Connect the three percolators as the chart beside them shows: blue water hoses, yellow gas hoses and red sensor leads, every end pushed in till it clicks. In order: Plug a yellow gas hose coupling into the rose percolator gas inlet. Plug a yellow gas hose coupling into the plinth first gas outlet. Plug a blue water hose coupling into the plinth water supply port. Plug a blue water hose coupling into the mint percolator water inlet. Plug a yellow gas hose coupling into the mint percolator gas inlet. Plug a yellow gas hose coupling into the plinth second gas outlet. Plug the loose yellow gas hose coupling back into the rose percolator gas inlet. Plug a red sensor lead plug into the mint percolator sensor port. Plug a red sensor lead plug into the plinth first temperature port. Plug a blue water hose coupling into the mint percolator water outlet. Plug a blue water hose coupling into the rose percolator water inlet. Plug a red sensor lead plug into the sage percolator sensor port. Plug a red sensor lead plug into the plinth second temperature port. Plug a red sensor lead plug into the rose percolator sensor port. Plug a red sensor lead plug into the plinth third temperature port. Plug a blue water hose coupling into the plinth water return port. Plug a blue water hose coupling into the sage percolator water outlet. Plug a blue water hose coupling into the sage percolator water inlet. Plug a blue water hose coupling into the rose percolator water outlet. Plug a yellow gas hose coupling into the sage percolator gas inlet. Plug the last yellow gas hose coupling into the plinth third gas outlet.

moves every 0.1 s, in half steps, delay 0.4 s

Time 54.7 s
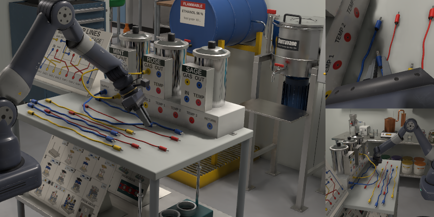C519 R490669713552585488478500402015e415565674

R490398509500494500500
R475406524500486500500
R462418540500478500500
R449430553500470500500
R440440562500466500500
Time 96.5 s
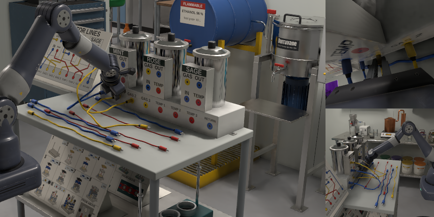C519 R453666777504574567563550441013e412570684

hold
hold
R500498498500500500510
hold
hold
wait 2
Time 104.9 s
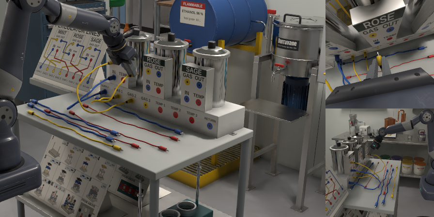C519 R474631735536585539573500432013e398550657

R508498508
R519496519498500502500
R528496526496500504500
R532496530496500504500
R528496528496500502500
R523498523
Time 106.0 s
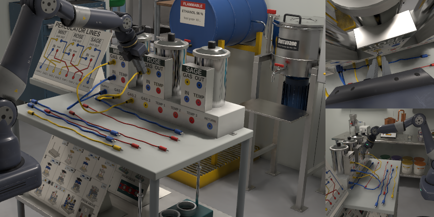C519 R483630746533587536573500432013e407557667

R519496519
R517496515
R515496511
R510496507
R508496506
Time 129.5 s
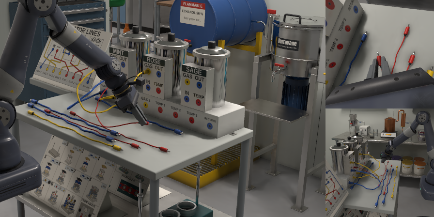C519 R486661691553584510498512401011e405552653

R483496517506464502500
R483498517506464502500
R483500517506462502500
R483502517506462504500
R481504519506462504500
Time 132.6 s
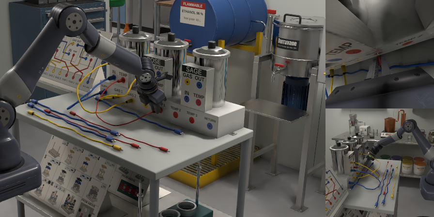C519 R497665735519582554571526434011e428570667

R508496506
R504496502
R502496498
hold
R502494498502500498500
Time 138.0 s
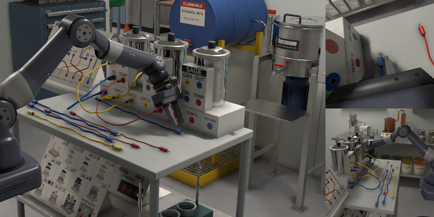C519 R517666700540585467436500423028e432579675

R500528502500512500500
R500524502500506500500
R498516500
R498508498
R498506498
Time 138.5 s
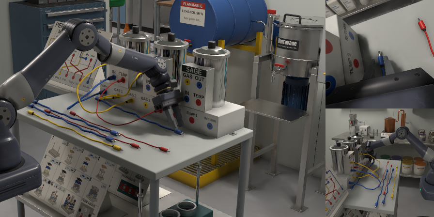C519 R517671702537585463430500429025e435584678

hold
hold
R500498498500500500475
hold
hold
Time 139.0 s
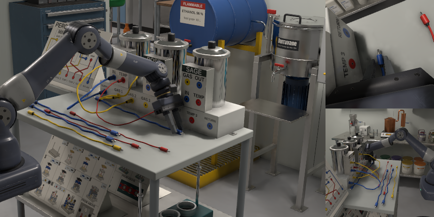C519 R517674702537585463429500429025e435585679

hold
hold
R496490500
R494478498
R490456495500496498500
R485436491500492500500
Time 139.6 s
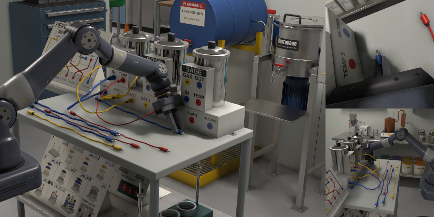C519 R517674702537585463429500429015e435586679

R485412485500488500500
R489402477500484500500
R490396473500482500500
R492390470500480500500
R494392470500480500500
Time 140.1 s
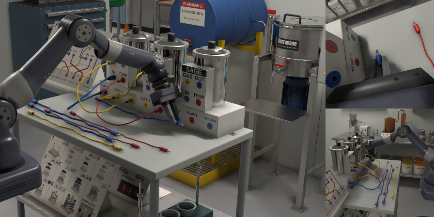C519 R514660700540585465434500425015e430576674

R494394468500480502500
R494392468500480502500
R494392470500480500500
R494390470500480500500
R494392470500480500500
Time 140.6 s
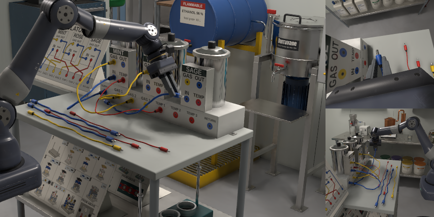C519 R512631692545585473449500414015e418561662

R494394470500480500500
R490392473500480500500
R488392473500480500500
R486392475500480500500
R481394479500480500500
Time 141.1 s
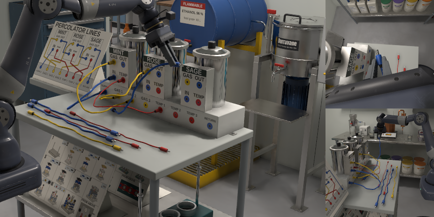C519 R511602685550585483467500406015e409553653

R471402488500480500500
R458422501500480500500
R443448519500482500500
R434486542500482500500
R429518560500482500500
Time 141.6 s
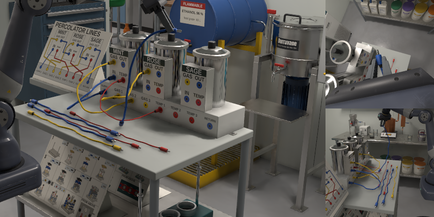C519 R506573679552585493486501401015e404550648

R432540568500480502500
R438550570500478502500
R440556574500476500500
R444558573502476500500
R446558573502476502500
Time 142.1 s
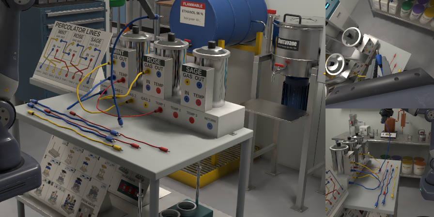C519 R489571691553585502504500400015e391546645

R446558573500474502500
R446560575500472500500
R448560575502472500500
R448560575502472502500
R448560575500472502500
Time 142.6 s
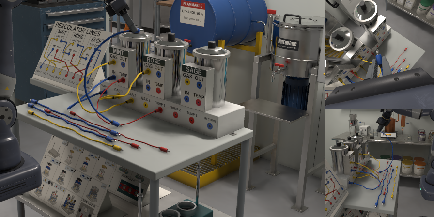C519 R473588712551585514527500404015e385545644

R448560575500472500500
R448560575500472500500
R450558573500474502500
R450562575502474502500
R454564571502474500500
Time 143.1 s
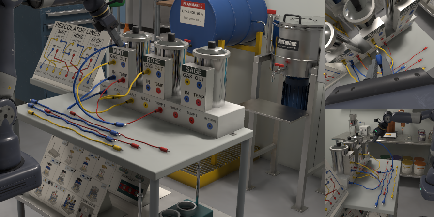C519 R459605733546585527551500414015e385546648

R460566565500476500500
R481562553500484500500
R501554542502490500500
R512536529
R515518517
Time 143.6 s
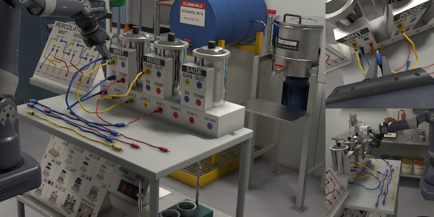C519 R446622753538585537570500429015e387549659

R510508507
hold
hold
hold
hold
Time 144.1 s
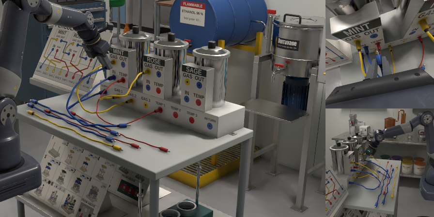C519 R448631761536585539573500432015e391552667

hold
R502496496
hold
hold
hold
hold
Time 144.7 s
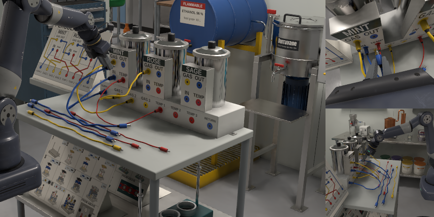C519 R448631761536585539573500432015e391552667

hold
R510500507
R521500519
R528500528
R532500530
R528500526
R519498519
R515498515
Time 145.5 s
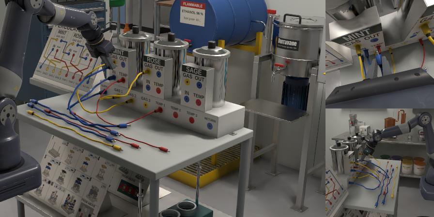C519 R452631765536585539573500432015e394555671

R515498515
R519498517
R519498515
R519498517
R517498515
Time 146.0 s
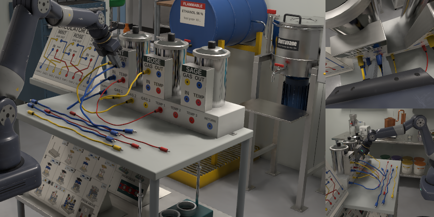C519 R457631770536585539573500432015e398559677

R513498509
R510498507
R506498504
R504498500
R504498500
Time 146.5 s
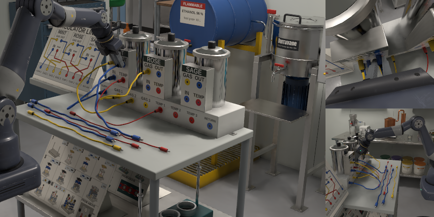C519 R458631772535586538573500432015e399560678

R504498500
hold
hold
R500498498500500500500
hold
hold
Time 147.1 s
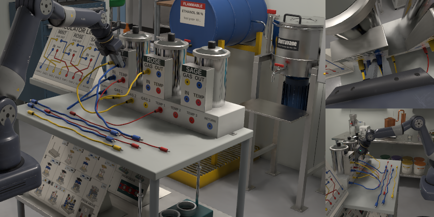C519 R458631772535585538573500432015e399560678

hold
R500500498500500500510
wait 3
R500494496
R495486490502500500500
R491478483502502498500
R488470467500506498500
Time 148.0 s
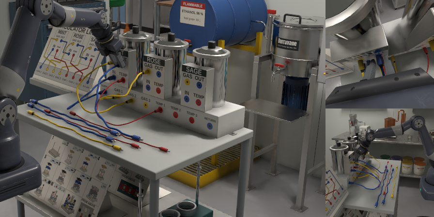C519 R458631772535585538573500432025e399560678

R491468452500512500500
R502478436500522500500
R514490425500530500500
R521498419500534500500
R525504416500536500500
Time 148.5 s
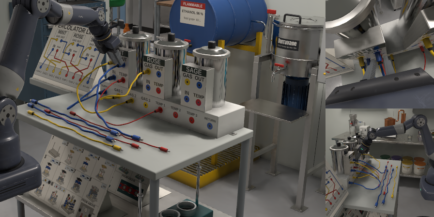C519 R456626767537585538571500430025e395555672

R525506414500538500500
R525506414500538500500
R525504414500536500500
R525506416498536500500
R525506416498538500500
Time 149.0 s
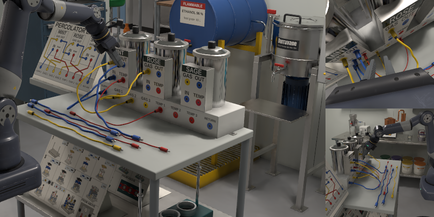C519 R461625746547585525547500412025e392550662

R525510418500538500500
R525516418500538500500
R523526422500536500500
R522536427500536500500
R520546431498538500500
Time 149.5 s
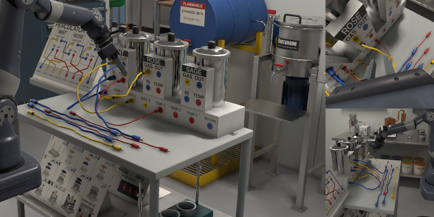C519 R468627723552585507514500401025e391548655

R520554433498538500500
R520554435500538500500
R518556435500538500500
R518556439500536500500
R517560443500532500500
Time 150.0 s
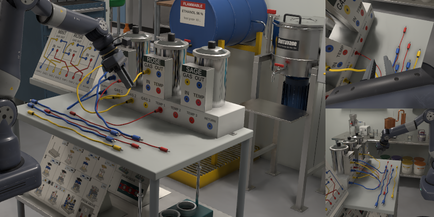C519 R474637703551585489478500402025e395549655

R513562451500526500500
R508566465500520500500
R505562482500512500500
R502550494
R500530498
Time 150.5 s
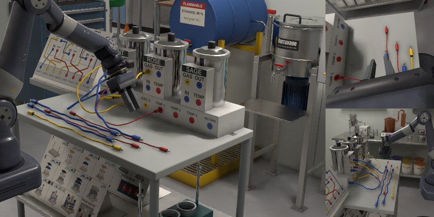C519 R479653687545585473448500415025e404553659

hold
R498502498
hold
hold
hold
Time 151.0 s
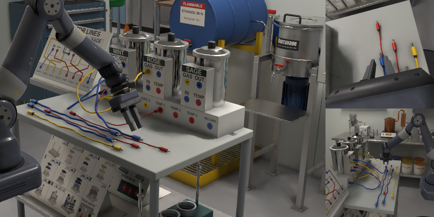C519 R481667684542585469441500419025e410557663

R498506500
R498514500
R498522502500498500500
R498526502
R498524500
R498516498
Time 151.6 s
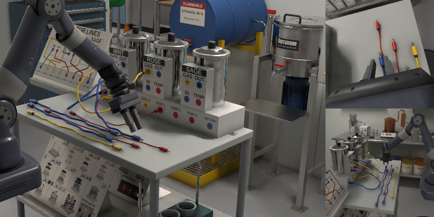C519 R480668684543585469441500419025e411558664

R498510498
R500506498
hold
hold
R500500500500500500475
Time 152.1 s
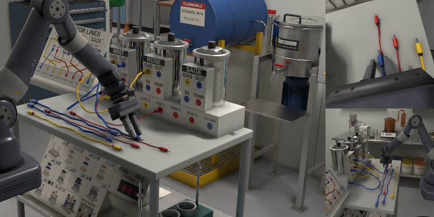C519 R480673684543585470442500419025e413560666

hold
hold
hold
R498498498
R498490500
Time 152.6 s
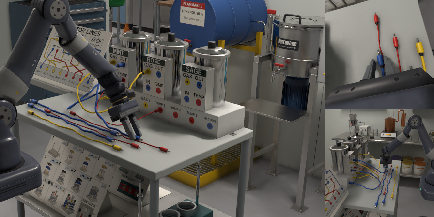C519 R480674684543585469442500419018e414560667

R496480500
R496460502
R494440502
R494422502500498500500
R496416504498494500500
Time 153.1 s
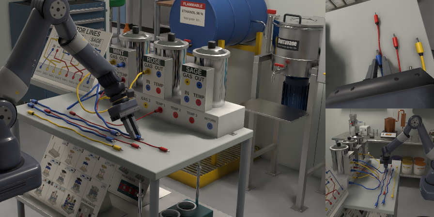C519 R480673684543585470442500419015e412559666

R495424512494488502500
R491440523492480504500
R488452531490472505500
R486460535490468505500
R486466537488466505500
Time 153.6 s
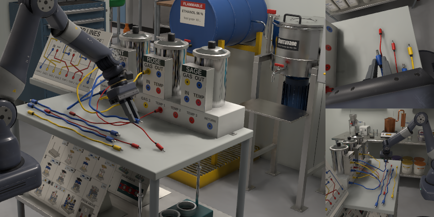C519 R478654686544585470445499416015e403552659

R486468537488466505500
R486466537488466503500
R486466537488466503500
R486466537488464503500
R488466537488464501500
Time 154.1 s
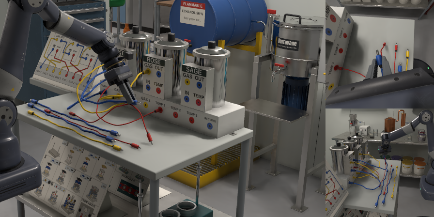C519 R475643695548584475471488405015e397550657

R488466537488466499500
R488468537488468499500
R488470539488466499500
R486472541488464499500
R487478543490466497500
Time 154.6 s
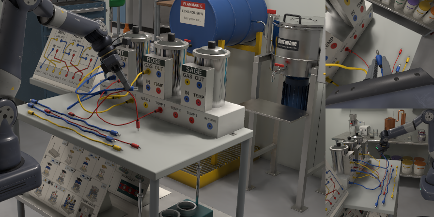C519 R471634705554582482504477403015e392549657

R487484545490466495500
R489492547490466495500
R489500549490466495500
R491506549490464495500
R493512547490466493500
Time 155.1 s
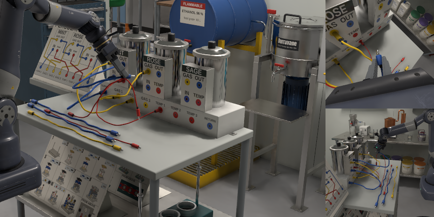C519 R468627717560580491533465412015e390549657

R497524542492470492500
R502536536494472494500
R507554522496480496500
R513566511498488496500
R524568507
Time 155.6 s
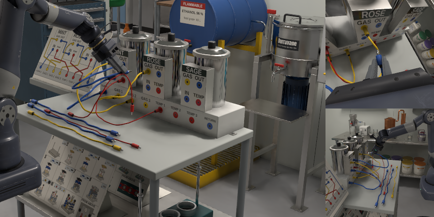C519 R465628730566575504556454431015e390550662

R536552502
R536532500
R528514500
R516502501
hold
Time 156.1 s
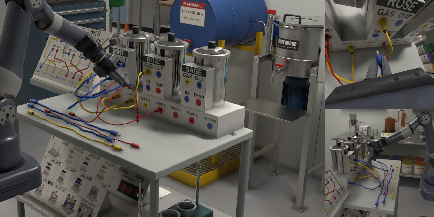C519 R470644736567573510563450441015e396555670

hold
hold
hold
hold
R508498508
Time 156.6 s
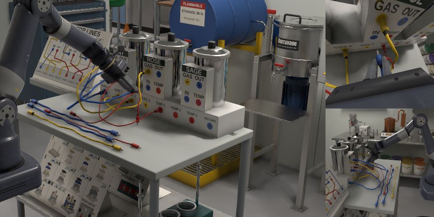C519 R475647736567573510563450441015e399556672

R519498517
R528498526
R532498530
R528498526
R519498519
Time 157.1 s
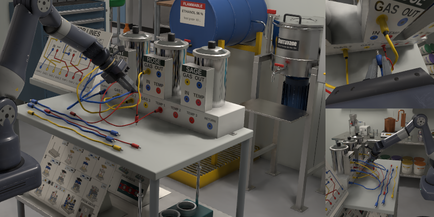C519 R476647738567573510563450441015e400558673

R515498517
R515498515
R519496515
R519496515
R519496517502498498500
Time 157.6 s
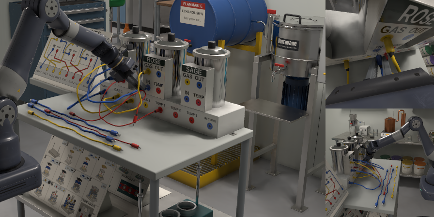C519 R483647745567574510564450441015e404562678

R519496515
R513496509
R510496507
R506496504
R504496500
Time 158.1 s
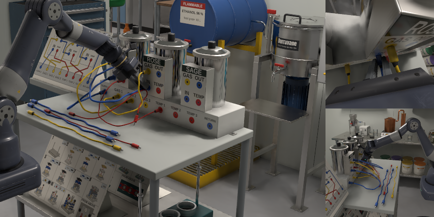C519 R485647747566575509564450441015e406564680

R502496500
hold
hold
R500498498500500500500
hold
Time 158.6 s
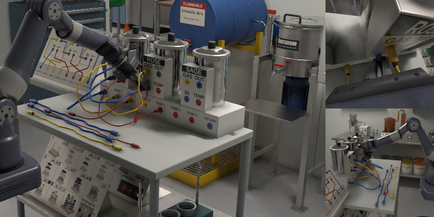C519 R485647747566574510564450441015e405563680

hold
hold
R500498498500500500512
hold
hold
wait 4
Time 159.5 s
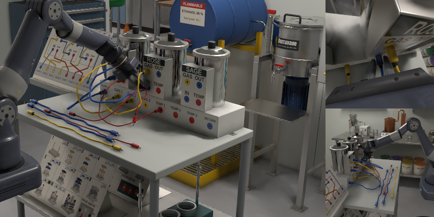C519 R485647747566574510564450441027e405563680

R494492496502500498500
R488482495
R477474491
R467468488
R455456487
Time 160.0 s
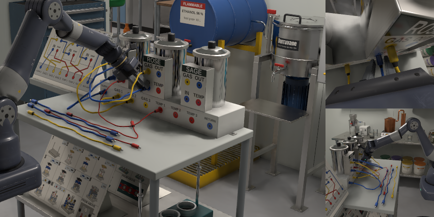C519 R485647747566574510564450441027e405563679

R447444487
R441438488
R441436488500498504500
R443442485502496508500
R447454485507492512500
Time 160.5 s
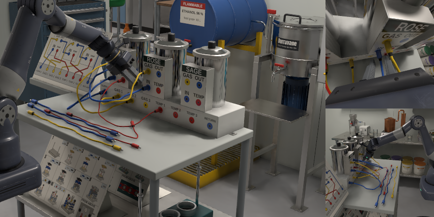C519 R476638745567574510564450441027e397557673

R451468485509488519500
R457478485512484525500
R461482484512482527500
R459484484514482527500
R459484484514482529500
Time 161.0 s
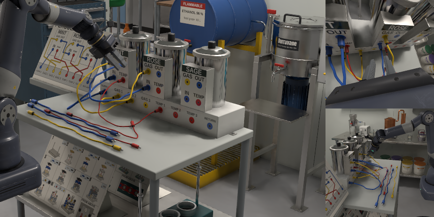C519 R460624741561578516570457443027e388549660

R461484484512482527500
R463486486512482525500
R467488488511486523500
R477490491509490515500
R486492495505492510500
